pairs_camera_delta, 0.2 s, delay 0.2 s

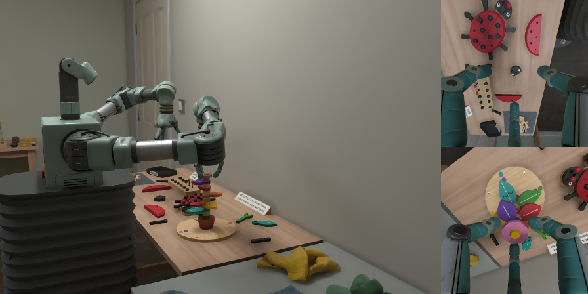R -53 97 1415, -1 99 16, 50 -14 85, 50, tips 0 -33 147, 28 16 147, -28 16 147. L -231 1 1694, 0 99 17, -53 14 -84, 81, tips 0 48 147, 42 -24 146, -42 -24 147. Base. Camera 549, 1 -99 -17

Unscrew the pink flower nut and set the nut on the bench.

R: position x=+0 y=+0 z=+0 grip=-27 thumb thumb_x=+0 thumb_y=+15 thumb_z=-3 index index_x=-13 index_y=-7 index_z=-4 middle middle_x=+13 middle_y=-7 middle_z=-4 | L: position x=+0 y=+0 z=+0 grip=+1 thumb thumb_x=+0 thumb_y=+0 thumb_z=+0 index index_x=+0 index_y=+0 index_z=+0 middle middle_x=+0 middle_y=+0 middle_z=+0 | base forward=+0 left=+0 turn_left=+0.0
